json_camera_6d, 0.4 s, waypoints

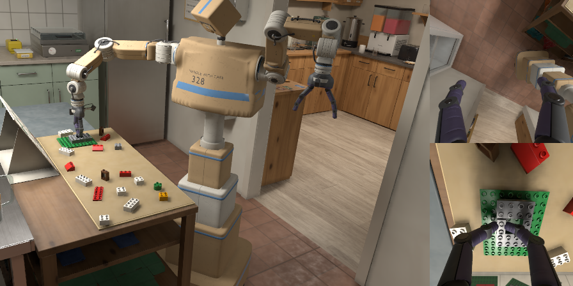R -665 -45 2003, -8 92 38, 55 36 -75, 8, tips 0 -13 144, 0 12 146. L 376 -120 1536, -9 92 39, -93 -22 30, 126, tips 0 75 146, 0 -74 147. Base. Camera 831, 9 -92 -38
{"right": {"position": [-0.665, -0.045, 2.003], "rotation": [0.831, -0.145, 0.537, 0.550, 0.358, -0.754], "gripper": 0.008, "thumb": [0.000, -0.013, 0.144], "index": [0.000, 0.012, 0.146]}, "left": {"position": [0.376, -0.120, 1.536], "rotation": [-0.363, 0.332, -0.871, -0.927, -0.217, 0.304], "gripper": 0.126, "thumb": [0.000, 0.075, 0.146], "index": [0.000, -0.074, 0.147]}, "base": [0.000, 0.000, 0.000]}

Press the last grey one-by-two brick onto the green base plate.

{"right": {"position": [-0.665, -0.040, 2.006], "rotation": [0.831, -0.144, 0.538, 0.550, 0.358, -0.754], "gripper": 0.000, "thumb": [0.000, 0.014, 0.129], "index": [0.000, -0.030, 0.116]}, "left": {"position": [0.377, -0.120, 1.537], "rotation": [-0.363, 0.331, -0.871, -0.927, -0.218, 0.304], "gripper": 0.126, "thumb": [0.000, 0.075, 0.146], "index": [0.000, -0.074, 0.147]}, "base": [0.000, 0.000, 0.000]}
